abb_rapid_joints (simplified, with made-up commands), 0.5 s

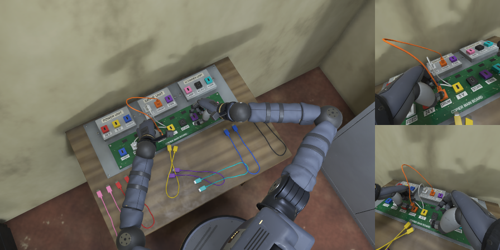R joints 10 84 -14 126 58 -47 83, 502 -316 156, 23 51 -83, 91 -41 0, 14, tips 15 26 125, 15 67 125, 6 43 74, -10 40 66, -21 39 60. L joints 74 -3 -83 60 62 -45 47, 605 -208 70, -14 -35 -92, -89 45 -4, 3, tips 17 -33 124, 16 -59 125, 6 -45 62, -10 -43 56, -22 -42 51. Torso joints 664. Base. Camera 230 141 1489, 19 -29 -94, -79 -61 3
T_ROB_R: MoveAbsJ [10.4,84.4,-14.5,125.5,57.8,-46.6,83.0], v10, fine, tool0;
T_ROB_R: g_MoveTo 14.0;
T_ROB_R: Set_thumb [14.9,26.2,124.7];
T_ROB_R: Set_index [14.9,67.1,125.2];
T_ROB_R: Set_middle [6.3,43.3,73.6];
T_ROB_R: Set_ring [-9.9,40.4,65.8];
T_ROB_R: Set_little [-21.2,38.8,59.8];
T_ROB_L: MoveAbsJ [73.6,-3.3,-82.9,59.9,62.0,-45.1,47.0], v10, fine, tool0;
T_ROB_L: g_MoveTo 3.5;
T_ROB_L: Set_thumb [17.2,-33.4,123.6];
T_ROB_L: Set_index [15.9,-58.6,124.7];
T_ROB_L: Set_middle [6.3,-45.2,62.4];
T_ROB_L: Set_ring [-9.7,-43.4,55.6];
T_ROB_L: Set_little [-22.1,-42.2,51.0];
Set_torso [664.3];
Set_base [0.0,0.0,0.0];

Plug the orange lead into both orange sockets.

T_ROB_R: MoveAbsJ [10.5,84.5,-14.4,125.6,58.0,-46.7,82.9], v10, fine, tool0;
T_ROB_R: g_MoveTo 13.5;
T_ROB_R: Set_thumb [14.8,26.3,124.7];
T_ROB_R: Set_index [14.6,66.7,125.1];
T_ROB_R: Set_middle [6.1,43.4,73.9];
T_ROB_R: Set_ring [-9.9,40.5,65.1];
T_ROB_R: Set_little [-21.0,38.7,59.9];
T_ROB_L: MoveAbsJ [74.4,-3.8,-86.4,58.2,64.8,-42.2,46.4], v30, fine, tool0;
T_ROB_L: g_MoveTo 0.0;
T_ROB_L: Set_thumb [20.2,-67.4,107.6];
T_ROB_L: Set_index [22.7,-25.5,106.7];
T_ROB_L: Set_middle [6.3,-45.3,62.4];
T_ROB_L: Set_ring [-9.8,-43.6,55.4];
T_ROB_L: Set_little [-21.7,-42.3,51.1];
Set_torso [663.3];
